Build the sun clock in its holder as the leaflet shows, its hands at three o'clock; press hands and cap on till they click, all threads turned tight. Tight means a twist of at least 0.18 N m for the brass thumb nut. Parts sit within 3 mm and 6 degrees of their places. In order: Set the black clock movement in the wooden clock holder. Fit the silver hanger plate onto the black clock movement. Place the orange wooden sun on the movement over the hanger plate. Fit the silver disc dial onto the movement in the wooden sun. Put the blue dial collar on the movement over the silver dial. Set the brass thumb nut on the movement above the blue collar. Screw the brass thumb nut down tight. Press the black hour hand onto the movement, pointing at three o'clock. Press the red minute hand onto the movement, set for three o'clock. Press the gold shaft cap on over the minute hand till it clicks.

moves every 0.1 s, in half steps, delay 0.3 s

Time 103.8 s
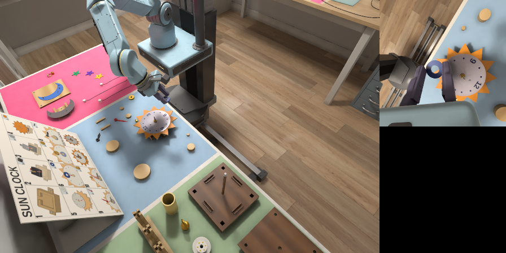C552 R462655395553584488477500403030e413583474

R492508490
hold
hold
R501510502
R501520502
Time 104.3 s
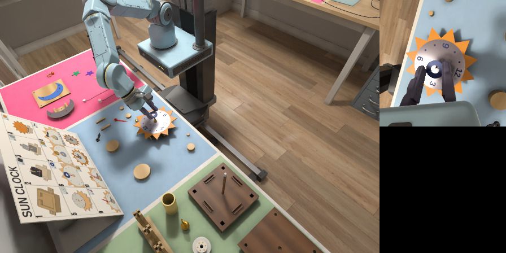C552 R455660389552584481466500406030e411587472

R500526500
R500528500
R500528500
R500526500
R500516500
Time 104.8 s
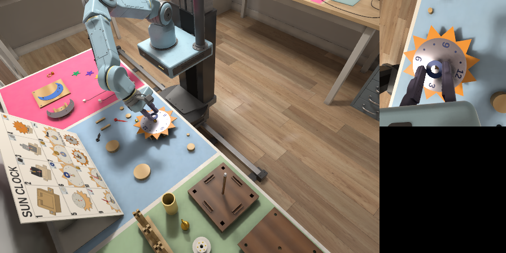C552 R455665389552584482466500406030e411590471

R501506502501500502500
hold
R500500500
hold
R499502498
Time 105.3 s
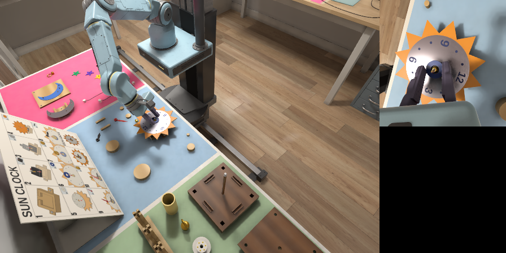C552 R455668389551584482466500406030e411591470

R499504498
R497508499
R498508501
hold
hold
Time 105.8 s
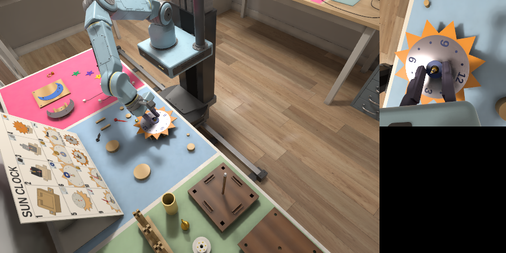C552 R455670389551584482466500406030e411592469

hold
R500502500500500500510
R500502500500500500509
hold
hold
R499496498
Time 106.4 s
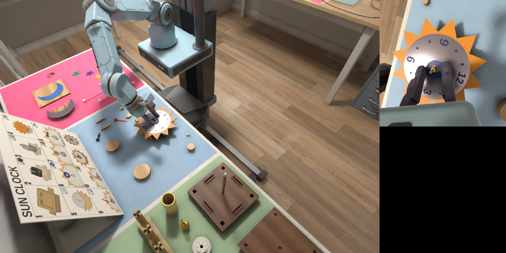C552 R455670389551584482466500406039e410592469

R499486496
R498470494500500500508
R499454496
R499458496
R501476497
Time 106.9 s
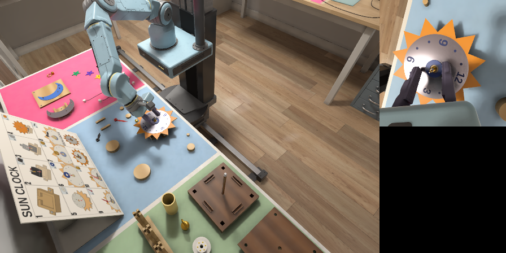C552 R454668388551584482466500406040e411591470

hold
hold
hold
hold
hold
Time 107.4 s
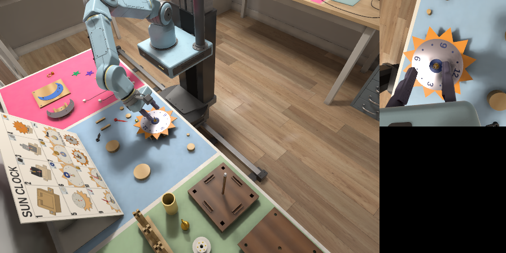C552 R454661388551584482466500406048e412588471

R489498520489478511500e484490515
R478498541479456522500
R473498550476446525500
R474500547477444524500
R474504547480442525500
R474504547482444525500
R476506547483444522500
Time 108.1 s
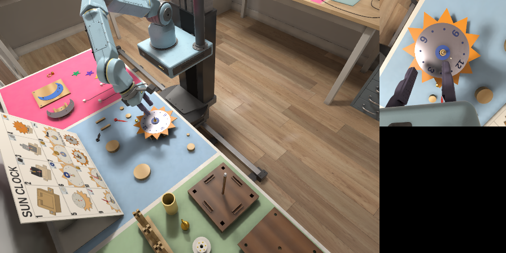C552 R448661398541590485510479403048e408583477

R474506547485442521500e481484527
R473508550487442522500e480486525
R474508547487442522500
R475510549489440520500
R474512547490438519500
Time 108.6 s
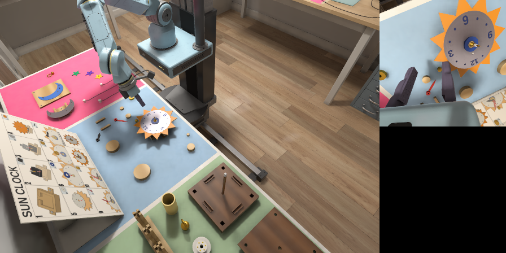C552 R441663411528595490563473427048e403578484

R474512547493440520500
R474512547495440519497
R474514547496438517500
R474516547498440516500e487494520
R475516549499438518500e489492520
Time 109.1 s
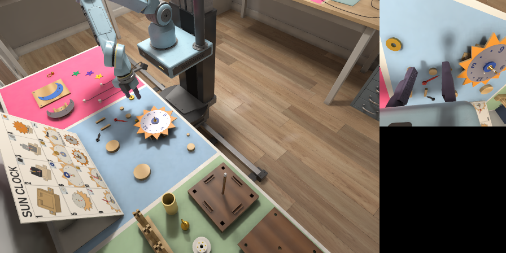C552 R434666424515599495596484477045e400573491

R473518550500438517500e492492518
R474520547502438516500e493492516
R477520544503442514500
R485512528503464507500
R494504511501488504500
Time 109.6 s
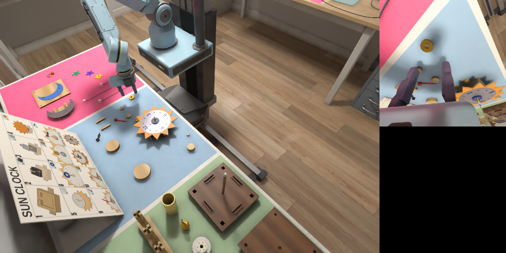C552 R427671437502600500594498534045e397571496

hold
hold
R499520498500500500492
R499536496500500500489
R499536496
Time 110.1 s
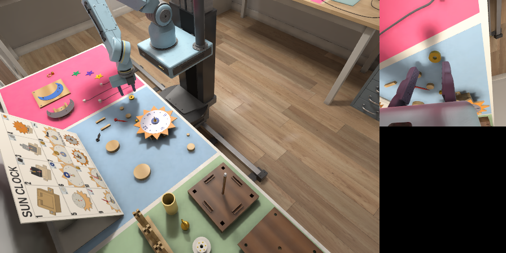C552 R425672440499600501590500544045e397571497

R499522498
R497516499
R497514499
R497508499
hold
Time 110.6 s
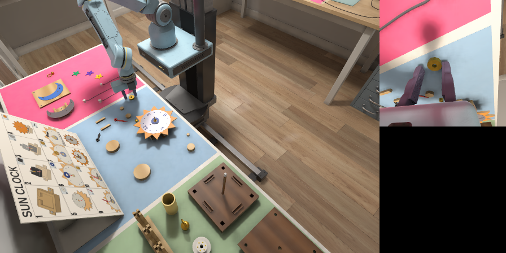C552 R425679439499600501590500544034e396575493

R500500500
R500500500500500500482
hold
hold
hold
hold
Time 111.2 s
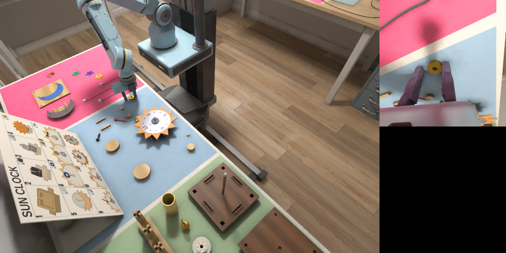C552 R425681439499600501590500544029e396575492

hold
R500494500500500500490
R500484500
R500474500
R500466500
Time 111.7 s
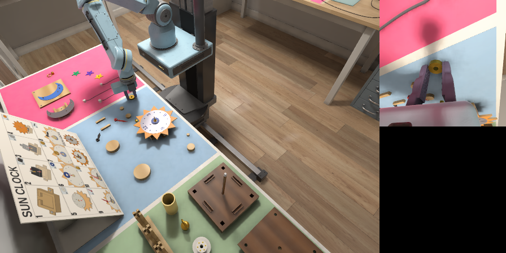C552 R425680439499600501590500544023e396575492

R500470500
hold
R502498499
hold
hold
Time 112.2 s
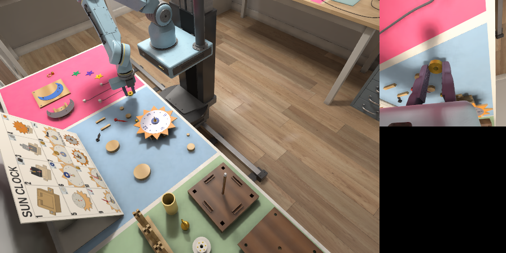C552 R425674439499600501590500544023e397571496

hold
R516468476500490500500
R535438449499480498500e519494488
R551440430500472500500e526506468
R558460420500468500500e533522448
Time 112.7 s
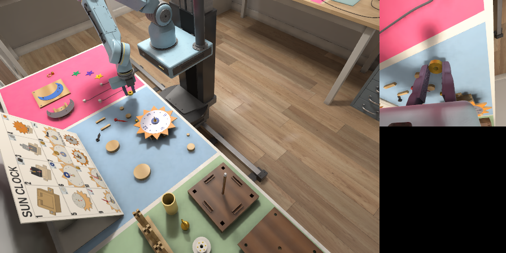C552 R427669435499600501588500548023e398571495

R564476412500466500500
R564482412500466500500
R564490412499466498500
R565496411499466498500
R562502414500466500500
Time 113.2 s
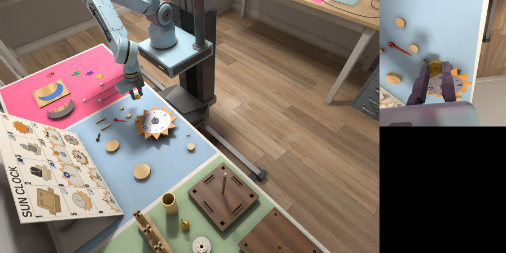C552 R442660416500600501571500570023e408577482

R555506424498470501500e556554441
R533506452498482501500
R510502483
hold
hold
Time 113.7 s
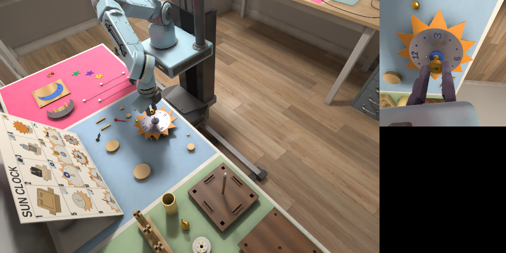C552 R457661395500600501550499587023e423589466

R500510500
R500518500498500501500
R500526500
R500526500
R500518500
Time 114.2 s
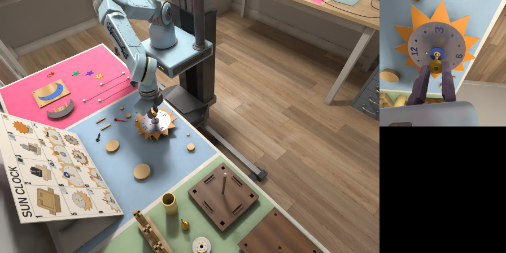C552 R457662395500600500550500587023e422590466

hold
hold
R500502500
R500504500
R498506501
R498508501
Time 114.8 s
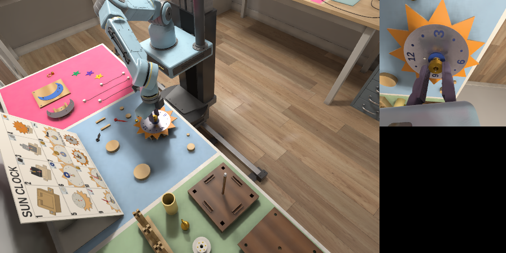C552 R457666395500600500550500587023e422592465

R499508498
R500508500
R500506500
hold
hold
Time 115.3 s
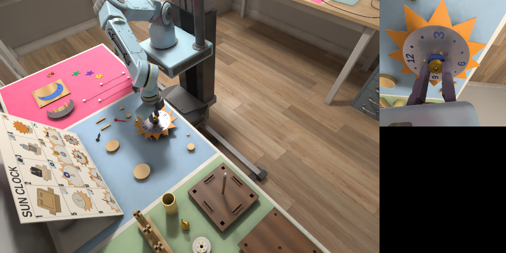C552 R457668395500600500550500587023e422592464

R503502497500544500500e530480501
R506502493500588500500e559462502
R505502491500606500500e554472500
R503502490498606501500
R501502491498606501500
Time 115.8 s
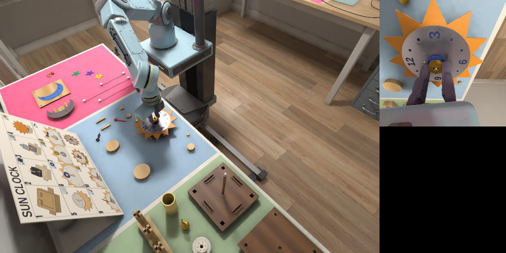C552 R457668395500600500574500567023e428589465

R500502489500610500500
R498502490500610500500
R496502491500608500500
R493500492500610500500e516500498
R491500493500612500500e516500498
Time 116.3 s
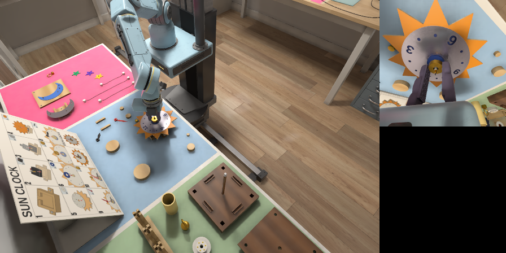C552 R458668392499600500596500472023e437586464

R489500494498612501500e519498499
R490500496498608501500
R488500498500612500500
R487500501500612500500
R488500503498610501500
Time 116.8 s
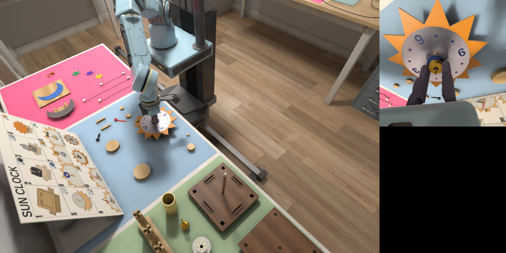C552 R455668390499600500515500401023e442586464

R490500506498610501500
R492500507498610501500e519490505
R493500509500610500500
R493500509500606500511
R493500505498568501500
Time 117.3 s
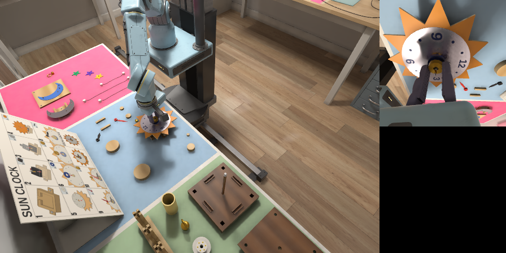C552 R453668391499600500429499429023e448584465

R494500500498524501500
R496500500500504500500
hold
hold
R502502495500452500500
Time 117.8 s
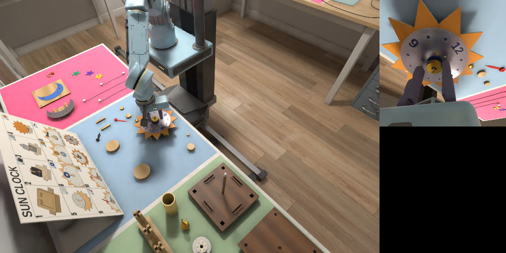C552 R451668392499600500403499474034e451582466

R504502490501406502500
R508502488503388501500
R513500488503388501500
R514500492502388499500e474512493
R513500495500386500500
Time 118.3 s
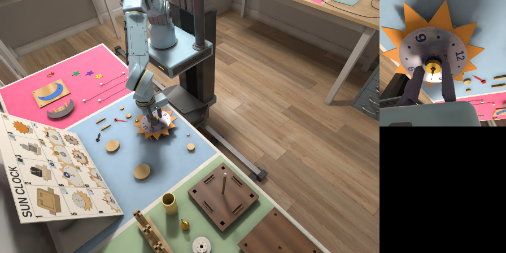C552 R452669390499600500432499427034e448584464

R513500499500388500500
R516500502503388501500
R515500505503386501500
R512502508500388500500
R511502511500390500500e475502502
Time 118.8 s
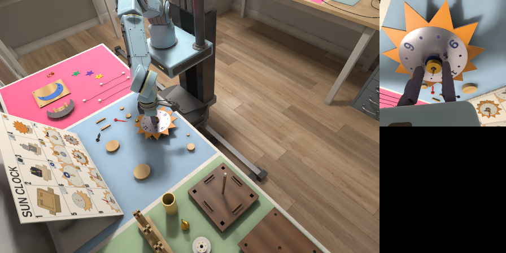C552 R457668389499600500541501409034e442587463

R509500511503390501500e473504502
R505500513503388501500
R503500514500386500500
R499500513500388500500
R497498514502392499500
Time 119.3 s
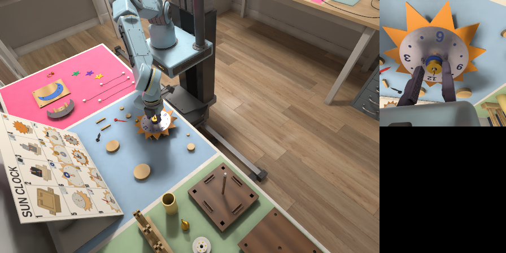C552 R459669392499600500598501479034e436587464

R494500513503394501500
R492500512500394500500
R489500511500394500500e467506505
R486500508500398500500e462514502
R486500503502400499500e468516502
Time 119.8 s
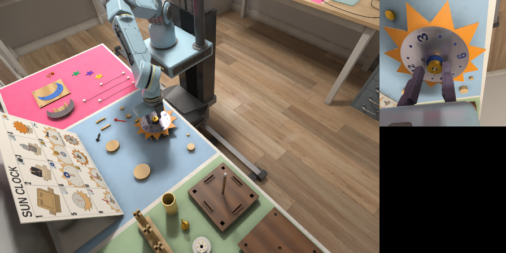C552 R458669395499600500568500573034e430587465

R487500501502400499500e477512501
R487500499500402500500e480510499
R488500498501404502500e483510500
R488500496501404502500e485512500
R489500494502402499500
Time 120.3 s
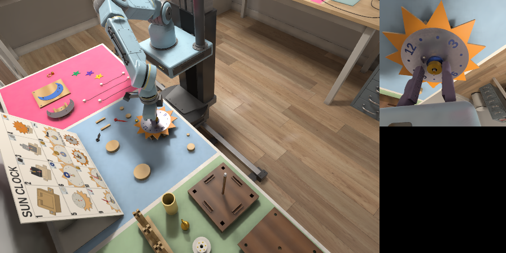C552 R454668396500600500481500598034e422590466

R490500491502406499500
R493500492500430500500
R497500497500470500500
hold
hold
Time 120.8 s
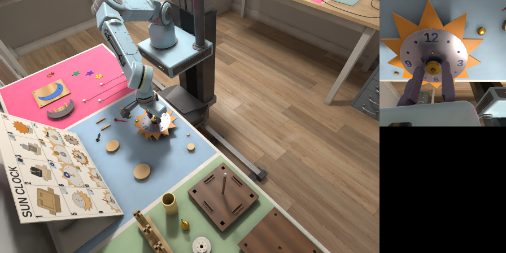C552 R451668395499600500414499550034e419593465

R502500499500500500484
R506502500
R512502497500508500500
R510504503500546500500e532478500
R511502506500586500500e562450509
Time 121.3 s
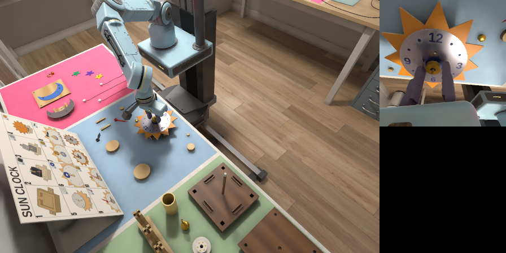C552 R452668394499600500413499549026e420593465

R511500506498602501491e564452509
R510500504497602499500e543470506
R510500503497602499500e529484503
R512500502500604500500
R512500497500604500500
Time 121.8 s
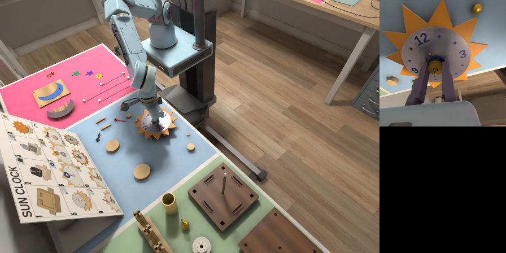C552 R455669396500600500476500597024e431585466

R511500496498604501500
R510500494498606501500
R508500493498606501500
R507500491498610501500
R504500490498612501500
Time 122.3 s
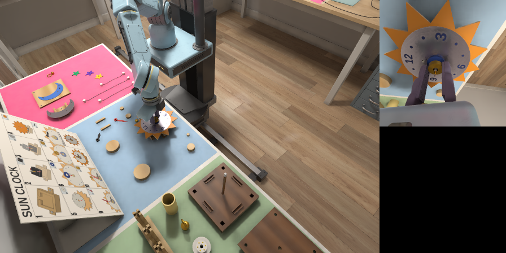C552 R457669395499600500560500580024e439583466

R502500488498616501500
R500500489498616501500
R498500490498614501500
R496500489500612500500
R492500490499614498500
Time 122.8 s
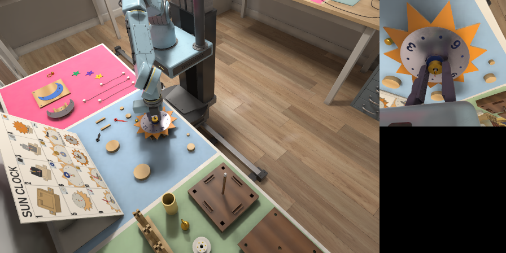C552 R458669392499600500599501486024e448583465

R491500493500616500500
R490500496500616500500
R490500497500614500500
R489500500498614501500
R488500503498612501500
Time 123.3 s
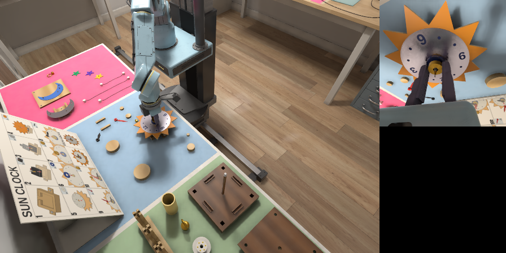C552 R456669390499600500524500403024e456584464

R490500506500614500500
R490502508499618498500
R493502509499616498500
R496502510500614500500
R498502512500602500510
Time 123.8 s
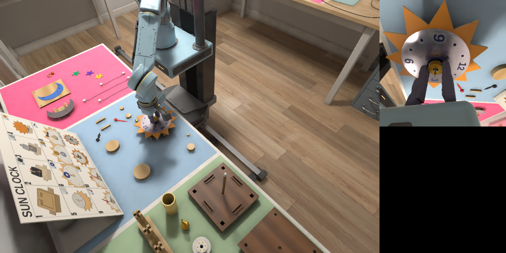C552 R453669391499600500433499425024e464585465

R497500508500560500500
R494500502500520500500
hold
hold
hold
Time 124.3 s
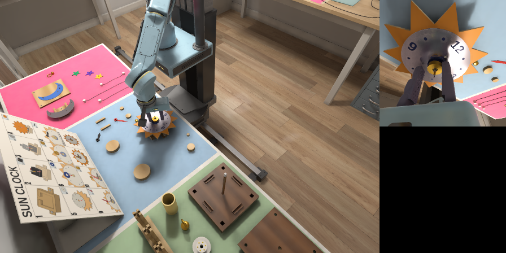C552 R452669392499600500401499487034e470586465

hold
R500500494500454500500
R500500489500406500500
R504498488502386499500
R509498490503390501500
R513500490500388500500
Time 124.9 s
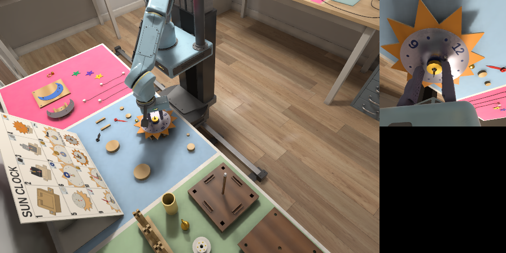C552 R452669391499600500411499454034e467586465

R512500493500388500500
R514500497503388501500
R514500498503388501500
R514502503502388499500
R513500506500390500500
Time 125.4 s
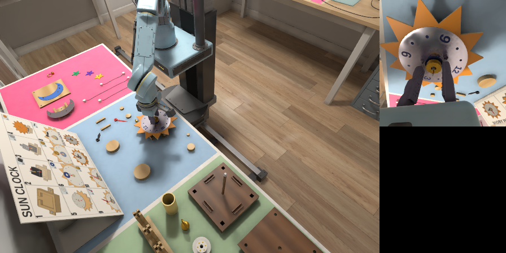C552 R455669389499600500496500400034e459585464

R513500510501388502500
R511500511501388502500
R507500512502388499500
R505500513502390499500e463494504
R502500514501388502500
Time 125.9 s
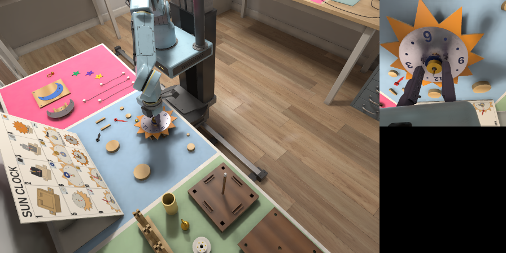C552 R459669391499600500590501457034e452583465

R497500514501388502500
R495500515502388499500
R492500512502388499500
R489500511500390500500
R489500509500392500500
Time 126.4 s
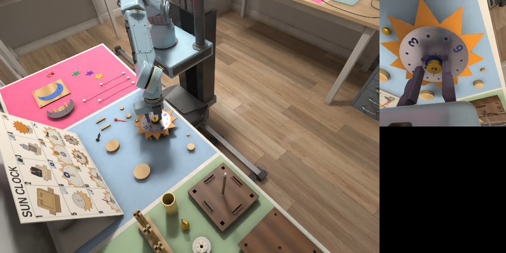C552 R458669395499600500587501549034e443582466

R487500505501398502500
R488500503503398501500
R487500501502398499500
R486500497500396500500
R488500496500398500500
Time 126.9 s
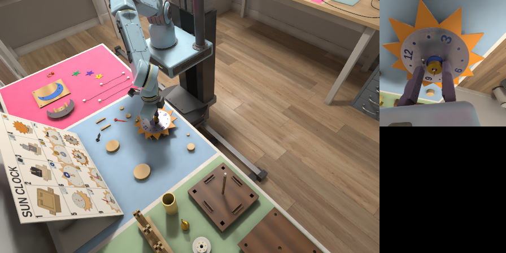C552 R456669397499600500507500600034e434583467

R489500494502400499500e468520496
R491500493502414499500e470522495
R494502496500450500500
hold
hold
